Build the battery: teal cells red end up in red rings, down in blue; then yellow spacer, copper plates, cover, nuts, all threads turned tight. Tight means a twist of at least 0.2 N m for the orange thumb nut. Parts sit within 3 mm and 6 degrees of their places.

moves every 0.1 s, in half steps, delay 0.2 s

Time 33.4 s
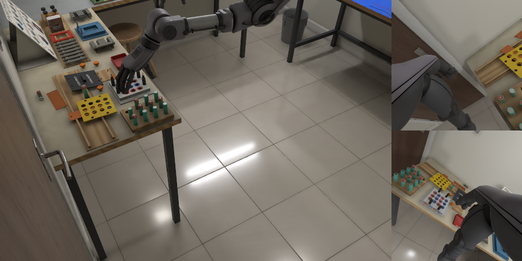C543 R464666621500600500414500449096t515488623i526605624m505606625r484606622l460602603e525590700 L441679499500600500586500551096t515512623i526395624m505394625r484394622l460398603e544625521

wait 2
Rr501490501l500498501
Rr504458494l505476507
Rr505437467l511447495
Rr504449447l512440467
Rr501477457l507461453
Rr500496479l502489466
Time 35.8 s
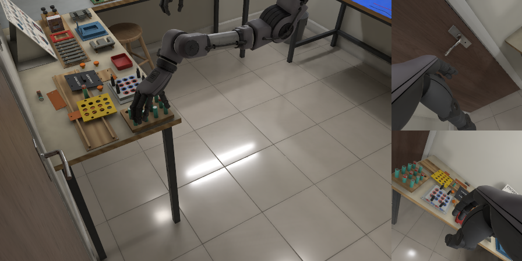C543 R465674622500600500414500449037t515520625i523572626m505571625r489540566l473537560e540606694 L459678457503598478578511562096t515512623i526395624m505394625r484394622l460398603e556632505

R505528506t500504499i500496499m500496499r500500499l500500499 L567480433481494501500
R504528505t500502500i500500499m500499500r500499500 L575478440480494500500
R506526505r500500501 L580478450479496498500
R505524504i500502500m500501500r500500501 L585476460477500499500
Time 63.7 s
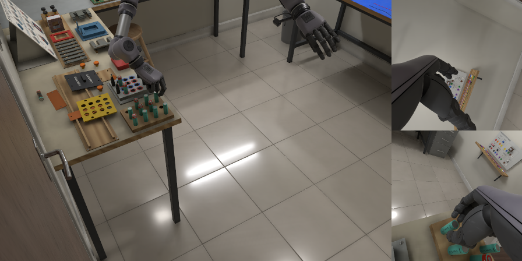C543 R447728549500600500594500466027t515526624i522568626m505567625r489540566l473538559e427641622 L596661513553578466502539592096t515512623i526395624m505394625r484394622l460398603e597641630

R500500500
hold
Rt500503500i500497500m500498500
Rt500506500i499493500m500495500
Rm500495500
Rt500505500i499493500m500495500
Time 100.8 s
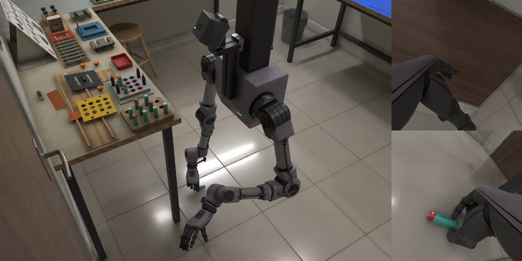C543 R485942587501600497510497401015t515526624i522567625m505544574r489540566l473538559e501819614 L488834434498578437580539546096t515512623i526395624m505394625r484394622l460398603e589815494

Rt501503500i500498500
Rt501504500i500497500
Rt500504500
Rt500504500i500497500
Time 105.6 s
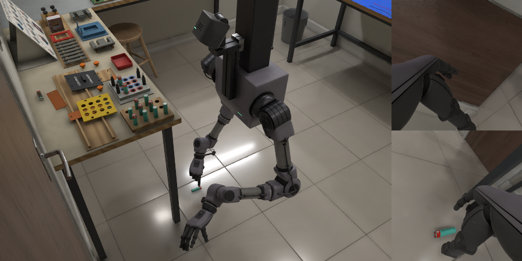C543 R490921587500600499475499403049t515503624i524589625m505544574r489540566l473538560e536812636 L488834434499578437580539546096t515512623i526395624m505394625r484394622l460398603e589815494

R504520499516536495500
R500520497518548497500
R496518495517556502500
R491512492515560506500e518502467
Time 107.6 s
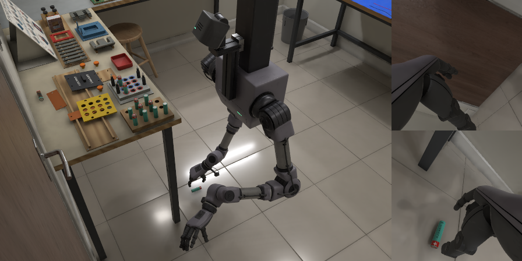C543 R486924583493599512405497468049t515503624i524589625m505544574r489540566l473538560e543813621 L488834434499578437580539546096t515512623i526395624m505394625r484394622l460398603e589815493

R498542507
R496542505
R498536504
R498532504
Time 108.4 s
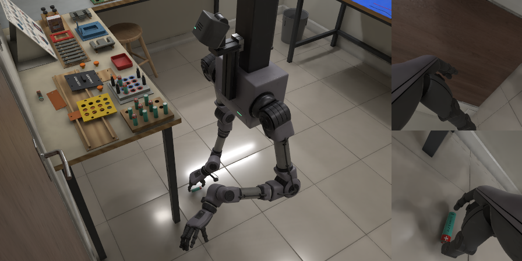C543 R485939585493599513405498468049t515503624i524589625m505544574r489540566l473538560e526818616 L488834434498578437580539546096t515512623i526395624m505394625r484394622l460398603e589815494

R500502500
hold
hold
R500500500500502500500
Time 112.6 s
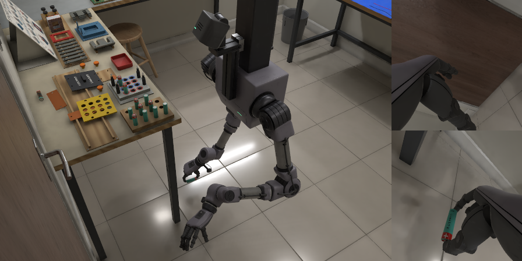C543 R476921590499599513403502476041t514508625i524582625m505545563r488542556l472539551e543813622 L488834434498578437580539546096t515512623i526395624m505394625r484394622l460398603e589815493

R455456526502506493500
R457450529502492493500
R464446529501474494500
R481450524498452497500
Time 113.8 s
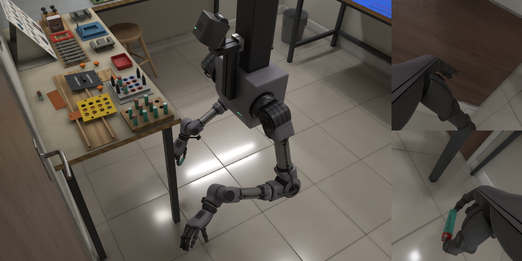C543 R463893603496600507455505411041t514508625i524582625m505545563r488542556l472539551e538805651 L488834434498578437580539546096t515512623i526395624m505394625r484394622l460398603e589815493

R506470511494426492500
R504476509497442492500
R503486508498464494500
R501494504499482496500
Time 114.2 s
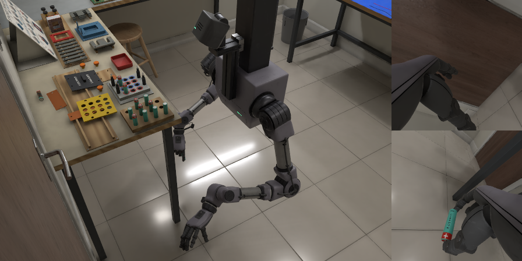C543 R465886605498600501511501401041t514508625i524582625m505545563r488542556l472539551e522800664 L488834434499578437580539546096t515512623i526395624m505394625r484394622l460398603e589815493

hold
R501502502
hold
hold
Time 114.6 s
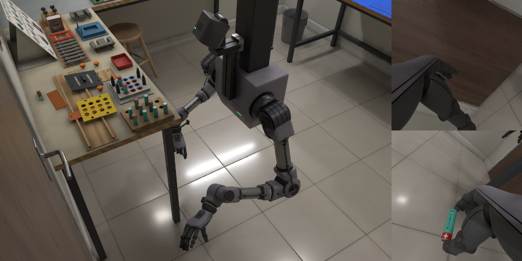C543 R466884605500600500528500404041t514508625i524582625m505545563r488542556l472539551e517800665 L488834434499578437580539546096t515512623i526395624m505394625r484394622l460398603e589815494

hold
R500498500 L500498500
R500494500e500494500 L500494500e500494500
R500486500e502486499 L500486500e500486500
R500478500e500478497 L500478500e498478501
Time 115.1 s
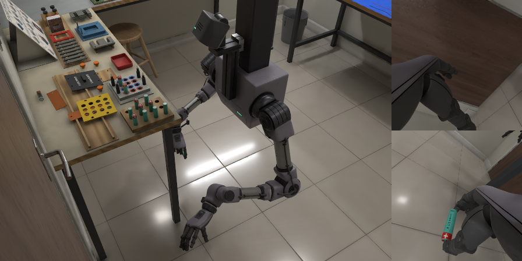C543 R466884606500600500528500404041t514508625i524582625m505545563r488542556l472539551e517799665 L488834434499578437580539546096t515512623i526395624m505394625r484394622l460398603e589814493

R500472500e500472497 L500472500e498472501
R500466500e502466499 L500466500e498464501
R500460500e500460500 L500460500e500460500
R500454500e498456504 L500454500e500458497
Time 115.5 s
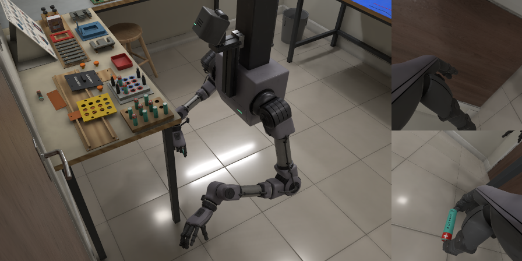C543 R466880606500600500528500404041t514508625i524582625m505545563r488542556l472539551e517795665 L488829434499578437580539546096t515512623i526395624m505394625r484394622l460398603e589810493

R500450500e498454507 L500450500e499458496
R500452500e499456506 L500452500e499458498
R500454500e500456503 L500456500e499458498
R500458500e500458500 L500458500e500460500
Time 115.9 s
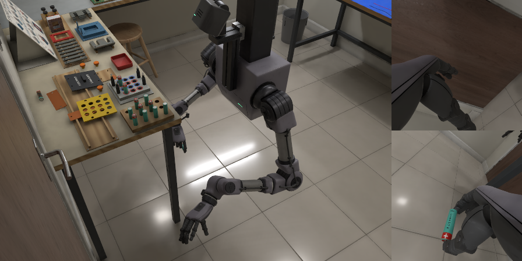C543 R466870606501600500528500404041t514508625i524582625m505545563r488542556l472539551e517786666 L488819434498578437580539546096t515512623i526395624m505394625r484394622l460398603e589801493

R500460500t503513499i499488499r500501500l500501500e500458500 L500458500e500458500
R498460501e500460500 L500460500e500460500
R498460501e500460500 L500462500e498460501
R500458500e500460500 L500460500e500460500
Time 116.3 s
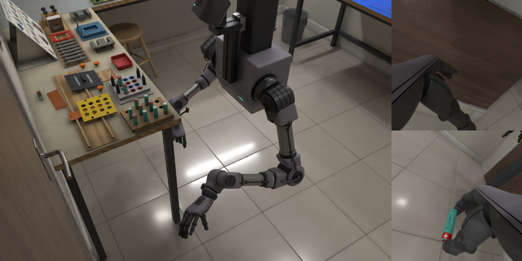C543 R466860606500600500528500404041t515508625i524582625m505545563r488543556l472540551e517776666 L488810434498578437580539546096t515512623i526395624m505394625r484394622l460398603e589792493

R500460500e502460499 L500460500e500460500
R501462502e500462497 L500460500e500460500
R500458500e500460500 L500458500e500458500
R500460500e502460499 L500460500e500460500
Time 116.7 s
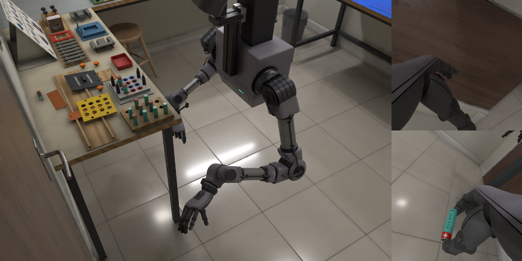C543 R466851606500600500528500404041t516508624i524582625m505545563r488543556l472540551e517767667 L488801434499578437580539546096t515512623i526395624m505394625r484394622l460398603e589783493

R500460500t501512500e502460499 L500460500e500460500
R500462500e500460497 L500462500e498460501
R500458500e500460500 L500458500e500460500
R500458500e500460500 L500460500e500460500
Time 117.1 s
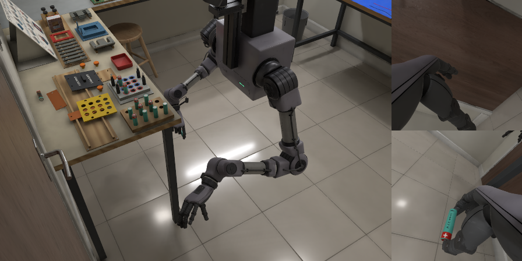C543 R466842606500600500528500404041t516508624i524582625m505545563r488543556l472540551e517758667 L488792434498578437580539546096t515512623i526395624m505394625r484394622l460398603e589774493

R500460500e502460499 L500462500e500460500
R500458500e500458500 L500458500e500458500
R500460500e500460497 L500460500e500460500
R500460500e500460500 L500460500e500460500
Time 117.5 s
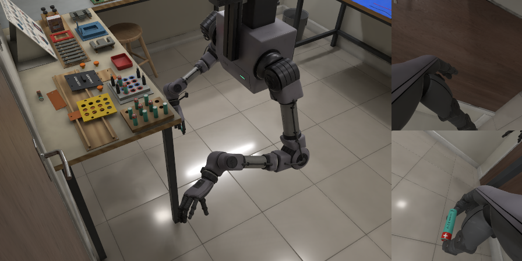C543 R466833606500600500528500404041t515508625i524582625m505545563r488543556l472540551e517749666 L488783434498578437580539546096t515512623i526395624m505394625r484394622l460398603e589765493

R500462500e500462497 L500462500e500462500
R500460500e500460500 L500460500e500460500
R500460500e500460500 L500460500e500460500
R500458500e500460500 L500458500e500460500
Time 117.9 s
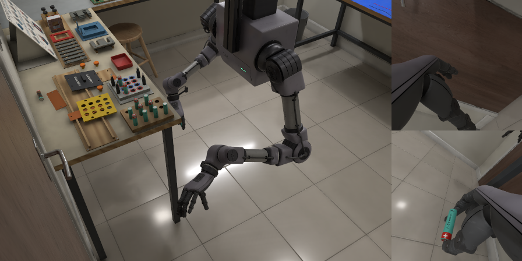C543 R466824606500600500528500404041t515508625i524582625m505545563r488543556l472540551e517741666 L488774434498578437580539546096t515512623i526395624m505394625r484394622l460398603e589756493

R500460500e500460500 L500460500e500460500
R500460500e500460500 L500460500e500460500
R500462500e500462500 L500462500e500462500
R500458500e500460500 L500460500e500460500
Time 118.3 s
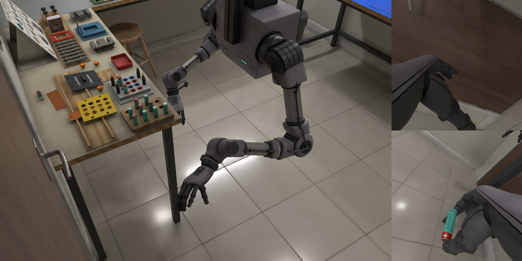C543 R466815606500600500528500404041t515508625i524582625m505545563r488543556l472540551e517730666 L488764434498578437580539546096t515512623i526395624m505394625r484394622l460398603e589745493

R500460500e502460499 L500460500e498460501
R500462500e500460497 L500460500e498460501
R500464500e502462496 L500464500e500460503
R500470500e501466492 L500472500e499460506
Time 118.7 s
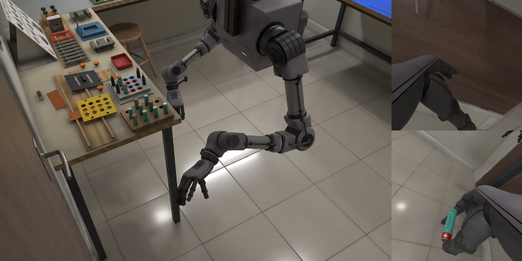C543 R466807606500600500528500404041t515508625i524582625m505545563r488543556l472540551e517723666 L488757434499578437580539546096t515512623i526395624m505394625r484394622l460398603e589739493

R500476500e502474493 L500478500e499468506
R500484500e500484497 L500486500e500482503
L500492500
Rt500512499
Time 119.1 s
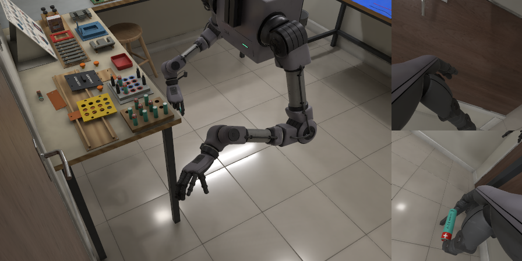C543 R466800606500600500528500404041t515508625i524582625m505545563r488543556l472540551e517716665 L488750434499578437580539546096t515512623i526395624m505394625r484394622l460398603e589730494

hold
hold
hold
R500498500 L500498500
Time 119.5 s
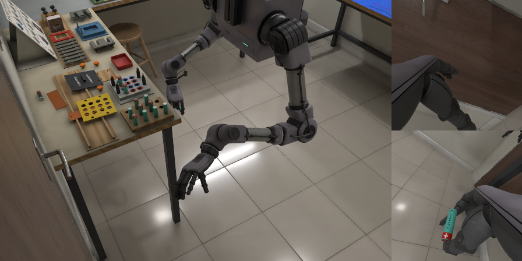C543 R466799606500600500528500404041t514508624i524582625m505545563r488543556l472540551e517715665 L488749434499578437580539546096t515512623i526395624m505394625r484394622l460398603e589730494

R500494500 L500494500
R500488500e500488500 L500488500e500488500
R500480500e500480497 L500480500e500478503
R500472500t503512500e500472497 L500474500e500470503
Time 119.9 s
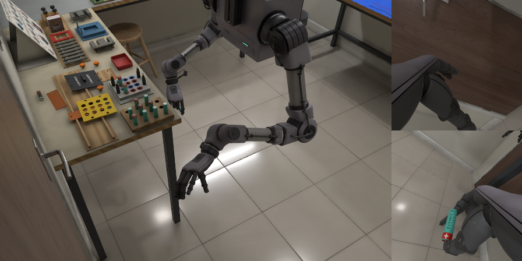C543 R466799606500600500528500404041t514508624i524582625m505545563r488543556l472540551e517714665 L488748434499578437580539546096t515512623i526395624m505394625r484394622l460398603e589729493

R500466500e500466500 L500468500e498466501
R500460500e500460500 L500460500e500460500
R500454500e500456503 L500454500e499458498
R500448500e498454507 L500448500e499458496
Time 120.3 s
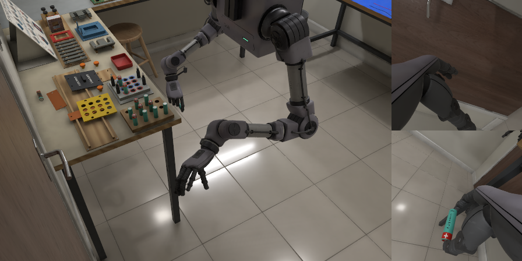C543 R466793606500600500528500404041t515508624i524582625m505545563r488543556l472540551e517709665 L488743434499578437580539546096t515512623i526395624m505394625r484394622l460398603e589724494

R500450500e499454506 L500450500e499458496
R500456500e500458503 L500456500e499458498
R500458500e500460500 L500458500e500460500
R500460500e500460500 L500458500e500460500
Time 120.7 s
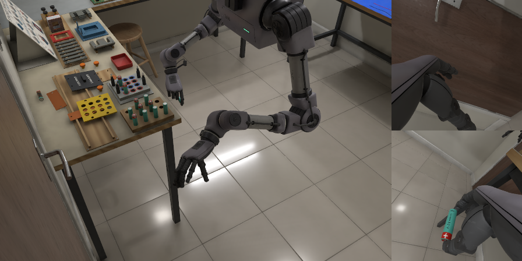C543 R466783606500600500528500404041t515508624i524582625m505545563r488543556l472540551e517699666 L488732434498578437580539546096t515512623i526395624m505394625r484394622l460398603e589714493

R500460500e500460500 L500460500e500460500
R500462500e502460499 L500462500e498460501
R500460500e500460500 L500460500e500460500
R500458500e500460500 L500460500e500460500
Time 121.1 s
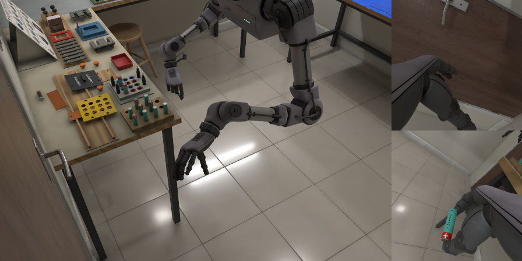C543 R466773606500600500528500404041t515508624i524582625m505545563r488543556l472540551e517690666 L488723434498578437580539546096t515512623i526395624m505394625r484394622l460398603e589705493

R500458500e498458501 L500458500e499460498
R498460501e500460500 L500458500e500460500
R498460501e500460500 L500460500e500458500
R500462500e502462499 L500464500e500460503
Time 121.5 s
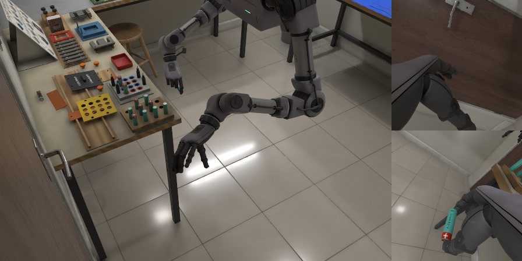C543 R466763606501600500528500404041t515508624i524582625m505545563r488543556l472540551e517679667 L488713434499578437580539546096t515512623i526395624m505394625r484394622l460398603e589694493

R502456499e500458500 L500458500e500458500
R500460500e502460499 L500460500e500460500
R500460500e500460500 L500458500e500458500
R500458500e500460500 L500458500e500460500
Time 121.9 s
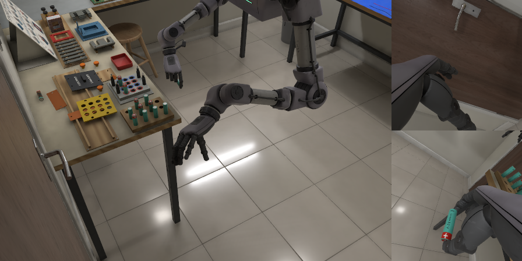C543 R466754606500600500528500404041t515508624i524582625m505545563r488543556l472540551e517670666 L488704434499578437580539546096t515512623i526395624m505394625r484394622l460398603e589685493

R500458500e500458500 L500460500e500460500
R501458502e500458500 L500458500e500460500
R500460500e502460499 L500460500e500460500
R500460500e500460500 L500460500e500460500
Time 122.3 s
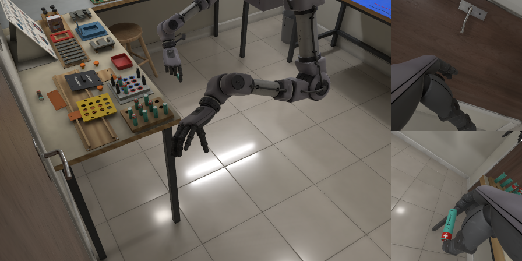C543 R466747606500600500528500404041t515508624i524582625m505545563r488543556l472540551e517663666 L488696434498578437580539546096t515512623i526395624m505394625r484394622l460398603e589678493

R500460500e500460500 L500460500e500460500
R500458500e500460500 L500458500e500460500
R500460500e500460500 L500460500e500460500
R500462500e500462497 L500462500e498460501
